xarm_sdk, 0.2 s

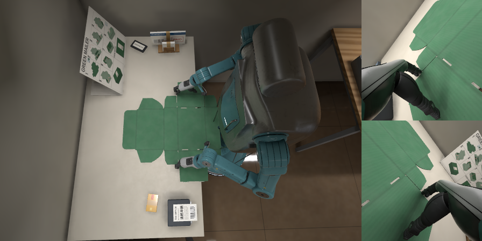R 303 -218 21, -13 -10 -99, 99 -1 -13, 96, tips 15 -12 123, 21 103 125, 4 105 125. L 304 219 21, -13 10 -99, -99 -1 13, 96, tips 15 12 123, 21 -106 124, 5 -106 126. Base. Camera 383 363 1218, -3 -32 -95, -100 3 3
right.set_servo_cartesian([303.0, -218.1, 21.2, -172.7, 5.9, 90.3])
right.set_gripper_position(850)
right.move_thumb(15.1, -12.1, 123.0)
right.move_index(21.0, 102.8, 125.1)
right.move_middle(4.0, 105.4, 125.3)
left.set_servo_cartesian([303.8, 219.1, 21.4, 172.6, 5.8, -90.1])
left.set_gripper_position(850)
left.move_thumb(15.2, 12.1, 123.1)
left.move_index(20.8, -105.8, 124.2)
left.move_middle(4.7, -106.4, 125.5)
base.move(0.0, 0.0, 0.0)

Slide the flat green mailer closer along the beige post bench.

right.set_servo_cartesian([302.8, -218.0, 19.4, -172.1, 6.0, 90.4])
right.move_thumb(15.0, -12.0, 123.1)
right.move_index(22.0, 106.8, 124.1)
right.move_middle(4.1, 106.4, 125.3)
left.set_servo_cartesian([303.0, 219.3, 20.1, 171.8, 5.9, -90.2])
left.move_thumb(15.2, 12.0, 123.1)
left.move_index(21.0, -104.7, 124.8)
left.move_middle(3.7, -104.4, 125.5)
base.move(0.1, 0.0, 0.0)
